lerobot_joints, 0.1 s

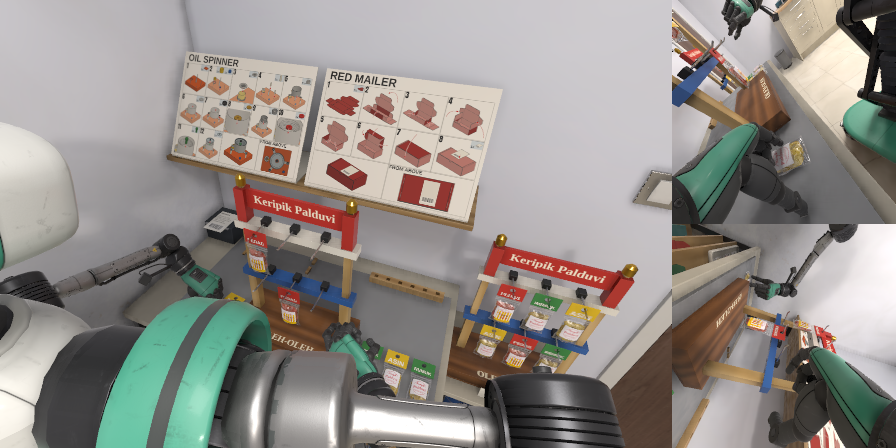R joints 13 100 -79 123 -104 -58 95, 338 -337 200, 95 -17 -25, 23 94 24, 40, tips 15 9 115, 15 85 117, 6 44 74, -10 40 66, -22 39 60. L joints 46 17 -50 46 -94 76 84, 488 88 33, -1 -5 -100, 27 96 -5, 59, tips 15 4 125, 15 -96 126, 6 -44 73, -10 -40 64, -21 -39 58. Torso joints 420. Base. Camera -141 -336 841, 80 8 -59, 12 -99 3
{"right_j1.pos": 12.6, "right_j2.pos": 99.6, "right_j3.pos": -79.2, "right_j4.pos": 123.5, "right_j5.pos": -104.2, "right_j6.pos": -57.7, "right_j7.pos": 95.2, "right_grip.pos": 41, "right_thumb_x.pos": 14.8, "right_thumb_y.pos": 9.5, "right_thumb_z.pos": 115.4, "right_index_x.pos": 15.2, "right_index_y.pos": 84.5, "right_index_z.pos": 116.9, "right_middle_x.pos": 6.2, "right_middle_y.pos": 43.5, "right_middle_z.pos": 74.3, "right_ring_x.pos": -10.2, "right_ring_y.pos": 39.7, "right_ring_z.pos": 65.8, "right_little_x.pos": -21.7, "right_little_y.pos": 38.7, "right_little_z.pos": 59.9, "left_j1.pos": 46.3, "left_j2.pos": 16.8, "left_j3.pos": -50.4, "left_j4.pos": 46.4, "left_j5.pos": -94.1, "left_j6.pos": 76.4, "left_j7.pos": 84.3, "left_grip.pos": 62, "left_thumb_x.pos": 15.5, "left_thumb_y.pos": 4.1, "left_thumb_z.pos": 125.4, "left_index_x.pos": 15.0, "left_index_y.pos": -96.5, "left_index_z.pos": 126.5, "left_middle_x.pos": 6.1, "left_middle_y.pos": -43.6, "left_middle_z.pos": 72.7, "left_ring_x.pos": -9.6, "left_ring_y.pos": -40.0, "left_ring_z.pos": 64.4, "left_little_x.pos": -21.2, "left_little_y.pos": -39.4, "left_little_z.pos": 58.2, "t1.pos": 419.9, "forward.pos": 0.0, "left.pos": 0.0, "turn_left.pos": 0.0}

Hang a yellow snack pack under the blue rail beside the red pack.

{"right_j1.pos": 12.6, "right_j2.pos": 99.6, "right_j3.pos": -79.2, "right_j4.pos": 123.5, "right_j5.pos": -104.2, "right_j6.pos": -57.7, "right_j7.pos": 95.2, "right_grip.pos": 41, "right_thumb_x.pos": 14.7, "right_thumb_y.pos": 9.3, "right_thumb_z.pos": 115.4, "right_index_x.pos": 15.2, "right_index_y.pos": 84.5, "right_index_z.pos": 117.0, "right_middle_x.pos": 6.2, "right_middle_y.pos": 43.5, "right_middle_z.pos": 74.4, "right_ring_x.pos": -10.2, "right_ring_y.pos": 39.8, "right_ring_z.pos": 65.7, "right_little_x.pos": -21.2, "right_little_y.pos": 39.2, "right_little_z.pos": 59.6, "left_j1.pos": 46.1, "left_j2.pos": 17.1, "left_j3.pos": -51.3, "left_j4.pos": 49.8, "left_j5.pos": -95.3, "left_j6.pos": 75.9, "left_j7.pos": 87.8, "left_grip.pos": 54, "left_thumb_x.pos": 15.5, "left_thumb_y.pos": -1.9, "left_thumb_z.pos": 126.4, "left_index_x.pos": 15.0, "left_index_y.pos": -90.5, "left_index_z.pos": 127.5, "left_middle_x.pos": 6.1, "left_middle_y.pos": -43.6, "left_middle_z.pos": 69.7, "left_ring_x.pos": -9.6, "left_ring_y.pos": -40.0, "left_ring_z.pos": 61.4, "left_little_x.pos": -20.2, "left_little_y.pos": -39.4, "left_little_z.pos": 55.2, "t1.pos": 419.9, "forward.pos": 0.0, "left.pos": 0.1, "turn_left.pos": 0.0}
